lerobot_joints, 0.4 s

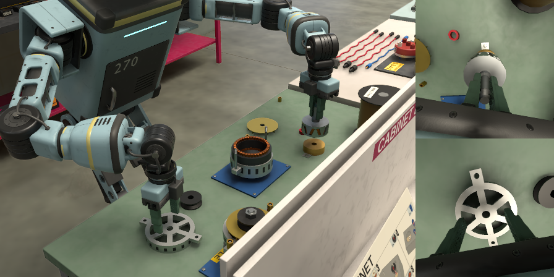R joints 91 51 -73 91 74 -88 24, 538 -327 56, 0 0 -100, -24 97 0, 68. L joints 112 30 -89 68 -93 88 -67, 625 226 128, -1 1 -100, 97 -26 -1, 15. Torso joints 410. Base. Camera 1195 -890 784, -58 64 -51, 76 65 -5
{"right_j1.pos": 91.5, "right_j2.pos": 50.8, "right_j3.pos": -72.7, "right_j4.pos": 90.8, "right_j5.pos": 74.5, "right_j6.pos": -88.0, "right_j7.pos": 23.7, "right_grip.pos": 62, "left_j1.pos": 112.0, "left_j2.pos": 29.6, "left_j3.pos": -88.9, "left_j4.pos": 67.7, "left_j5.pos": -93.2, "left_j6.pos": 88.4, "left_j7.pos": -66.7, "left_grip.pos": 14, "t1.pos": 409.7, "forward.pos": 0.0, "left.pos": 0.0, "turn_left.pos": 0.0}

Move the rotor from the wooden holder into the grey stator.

{"right_j1.pos": 91.5, "right_j2.pos": 51.1, "right_j3.pos": -72.7, "right_j4.pos": 91.1, "right_j5.pos": 74.5, "right_j6.pos": -88.0, "right_j7.pos": 23.8, "right_grip.pos": 62, "left_j1.pos": 118.4, "left_j2.pos": 26.7, "left_j3.pos": -87.3, "left_j4.pos": 72.3, "left_j5.pos": -89.4, "left_j6.pos": 94.3, "left_j7.pos": -59.2, "left_grip.pos": 0, "t1.pos": 409.0, "forward.pos": 0.0, "left.pos": 0.2, "turn_left.pos": 0.0}
